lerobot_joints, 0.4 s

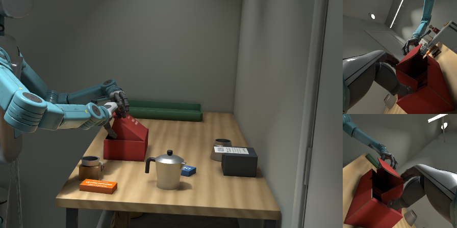R joints 61 64 -75 119 28 1 31, 489 -112 126, 47 53 -71, 31 65 69, 70, tips 15 5 124, 21 89 126, 4 89 125. L joints 39 24 -20 90 102 -65 -69, 527 70 126, 22 -67 -71, -3 72 -69, 70, tips 15 -4 124, 22 -90 125, 4 -89 125. Torso joints 289. Base. Camera 297 -1983 548, 20 96 -19, 98 -19 6
{"right_j1.pos": 60.9, "right_j2.pos": 64.2, "right_j3.pos": -75.5, "right_j4.pos": 119.4, "right_j5.pos": 27.7, "right_j6.pos": 0.5, "right_j7.pos": 30.8, "right_grip.pos": 73, "right_thumb_x.pos": 15.0, "right_thumb_y.pos": 4.6, "right_thumb_z.pos": 124.3, "right_index_x.pos": 20.7, "right_index_y.pos": 89.2, "right_index_z.pos": 125.7, "right_middle_x.pos": 4.0, "right_middle_y.pos": 89.2, "right_middle_z.pos": 125.5, "left_j1.pos": 39.5, "left_j2.pos": 24.0, "left_j3.pos": -20.1, "left_j4.pos": 90.1, "left_j5.pos": 101.8, "left_j6.pos": -65.4, "left_j7.pos": -69.1, "left_grip.pos": 73, "left_thumb_x.pos": 15.0, "left_thumb_y.pos": -4.3, "left_thumb_z.pos": 124.3, "left_index_x.pos": 21.6, "left_index_y.pos": -90.1, "left_index_z.pos": 125.1, "left_middle_x.pos": 4.2, "left_middle_y.pos": -89.4, "left_middle_z.pos": 125.3, "t1.pos": 289.1, "forward.pos": 0.0, "left.pos": 0.0, "turn_left.pos": 0.0}

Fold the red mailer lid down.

{"right_j1.pos": 65.3, "right_j2.pos": 64.6, "right_j3.pos": -83.4, "right_j4.pos": 118.6, "right_j5.pos": 26.9, "right_j6.pos": 2.8, "right_j7.pos": 30.3, "right_grip.pos": 72, "right_thumb_x.pos": 14.8, "right_thumb_y.pos": 4.6, "right_thumb_z.pos": 124.4, "right_index_x.pos": 20.3, "right_index_y.pos": 88.5, "right_index_z.pos": 125.7, "right_middle_x.pos": 4.0, "right_middle_y.pos": 89.4, "right_middle_z.pos": 125.5, "left_j1.pos": 38.3, "left_j2.pos": 24.8, "left_j3.pos": -20.8, "left_j4.pos": 89.6, "left_j5.pos": 101.9, "left_j6.pos": -67.7, "left_j7.pos": -72.0, "left_grip.pos": 71, "left_thumb_x.pos": 14.8, "left_thumb_y.pos": -4.8, "left_thumb_z.pos": 124.3, "left_index_x.pos": 21.6, "left_index_y.pos": -86.2, "left_index_z.pos": 125.1, "left_middle_x.pos": 4.2, "left_middle_y.pos": -89.2, "left_middle_z.pos": 125.3, "t1.pos": 288.9, "forward.pos": 0.1, "left.pos": 0.1, "turn_left.pos": 0.0}
